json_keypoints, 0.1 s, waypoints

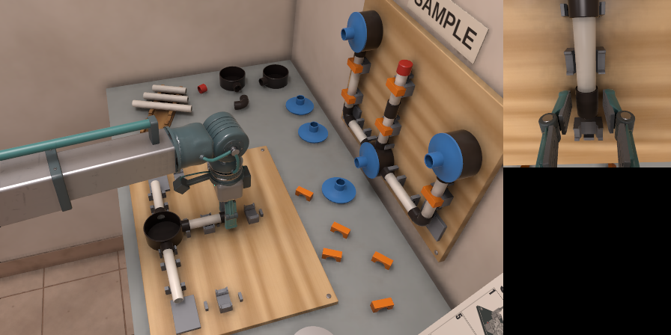R 810 132 892, 0 0 -100, -1 100 0, 38. Base. Camera 682 -455 1662, 20 66 -72, 96 -28 1
{"arm": {"points": [810.2, 131.9, 1012.1, 809.9, 103.1, 892.1, 809.6, 160.9, 892.1]}, "base": [0.0, 0.0, 0.000]}

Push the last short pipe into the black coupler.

{"arm": {"points": [809.9, 135.1, 1032.0, 810.3, 105.7, 912.2, 810.2, 163.4, 911.9]}, "base": [-0.8, 0.0, 0.000]}
